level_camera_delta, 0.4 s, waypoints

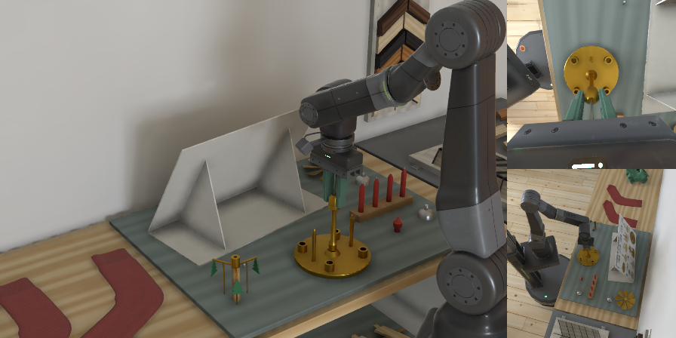R 166 825 1542, 0 100 0, -63 0 77, 25. Camera 1806, 0 44 90, 100 1 0

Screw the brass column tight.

R501500500500603500475
